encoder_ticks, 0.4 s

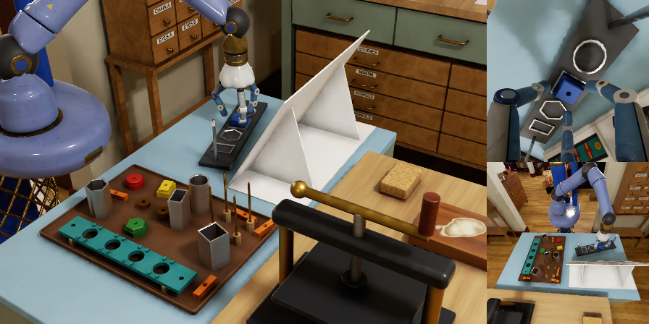R joints -70 50 -39 89 36 55 2, 438 360 848, 0 0 -100, 96 28 0, 62, tips 0 -39 146, 34 20 146, -34 19 146. Torso joints 505. Base. Camera 1264 -802 1660, -48 68 -56, 83 56 -3
1257,2613,1601,3057,2457,2672,2075,62,0,-39,146,34,20,146,-34,19,146,505,0,0,2048

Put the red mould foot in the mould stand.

1239,2488,1552,3164,2396,2682,2039,64,0,-39,146,34,20,146,-35,20,146,505,0,0,2048
